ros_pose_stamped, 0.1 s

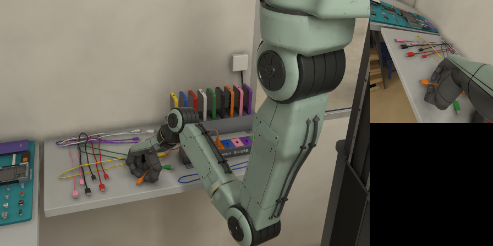R 392 -400 847, 8 9 -99, 76 -65 0, 5, tips 23 39 128, 24 74 130, 8 53 89, -13 48 80. Camera 285 672 1612, -2 -88 -47, -100 2 -1
pose: {position: {x: 0.3924, y: -0.4004, z: 0.8468}, orientation: {x: -0.907, y: -0.416, z: -0.056, w: 0.025}}
gripper: {position: 0.0053}
thumb: {thumb_x: 0.0226, thumb_y: 0.0388, thumb_z: 0.1283}
index: {index_x: 0.0240, index_y: 0.0737, index_z: 0.1302}
middle: {middle_x: 0.0082, middle_y: 0.0528, middle_z: 0.0892}
ring: {ring_x: -0.0134, ring_y: 0.0482, ring_z: 0.0797}

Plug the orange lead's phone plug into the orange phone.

pose: {position: {x: 0.3926, y: -0.4002, z: 0.8450}, orientation: {x: -0.907, y: -0.416, z: -0.056, w: 0.026}}
gripper: {position: 0.0006}
thumb: {thumb_x: 0.0216, thumb_y: 0.0418, thumb_z: 0.1283}
index: {index_x: 0.0240, index_y: 0.0699, index_z: 0.1301}
middle: {middle_x: 0.0082, middle_y: 0.0529, middle_z: 0.0893}
ring: {ring_x: -0.0135, ring_y: 0.0482, ring_z: 0.0798}
